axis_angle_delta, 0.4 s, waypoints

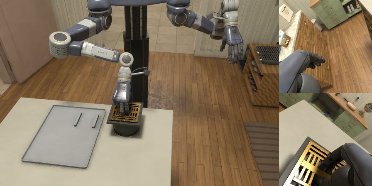R 503 -122 112, 8 -2 -100, 95 -29 8, 9, tips 15 35 125, 24 58 126, 6 59 125, -10 43 56, -22 42 51. L 355 399 280, 0 0 -100, -100 0 0, 96, tips 15 12 123, 21 -106 124, 4 -106 125, -13 -107 122, -28 -104 102. Base. Camera 1313 -158 904, -76 9 -65, 13 99 -1

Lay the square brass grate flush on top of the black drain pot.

right position: 0.0 0.0 -0.4; rotation: 0.86 0.51 -0.01 3.5; gripper: 0.0; thumb: 0.3 1.9 -0.7; index: -0.3 -1.3 -0.5; middle: 0.0 -0.7 -0.3; ring: 0.0 0.0 0.0; little: 0.0 0.0 0.0
left position: 0.0 0.0 0.0; rotation: 0.43 -0.90 0.00 0.1
base: 0.0 0.0 0.0
